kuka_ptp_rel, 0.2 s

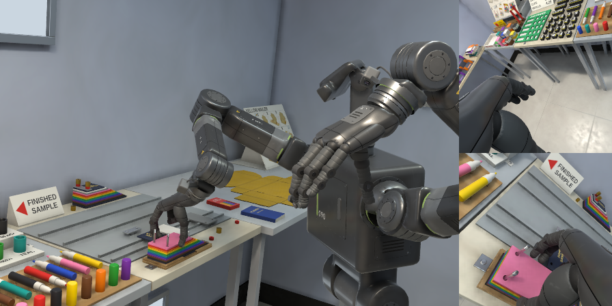R joints 123 26 -116 116 78 -94 135, 462 -141 58, 0 0 -100, 67 -75 0, 59, tips 15 9 125, 24 83 125, 6 84 126, -10 43 56, -22 42 51. L joints 19 112 24 88 110 -89 7, 382 494 354, 0 0 -100, -100 0 0, 96, tips 15 12 123, 21 -106 124, 4 -106 125, -13 -107 122, -28 -104 102. Torso joints 213. Base. Camera 788 1195 556, -32 -93 -19, -95 31 10

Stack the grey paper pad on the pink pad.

R: GRIP(61.6)
R: SET_index({index_x 0.0, index_y 1.0, index_z 0.0})
R: SET_ring({ring_x 0.1, ring_y -2.3, ring_z 4.0})
R: SET_little({little_x -0.2, little_y -0.7, little_z 2.6})
